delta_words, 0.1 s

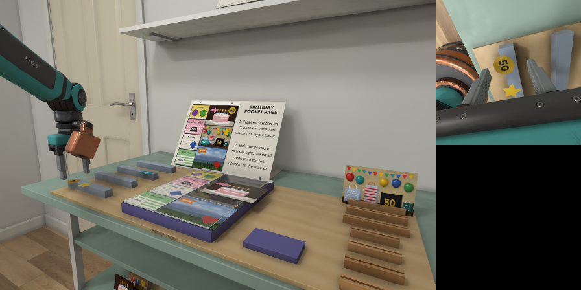R -432 231 758, 0 100 0, 53 0 85, 61. Camera 288, 0 19 98, 100 0 0

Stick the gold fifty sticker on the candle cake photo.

R left 2 down 2 tipaway 0
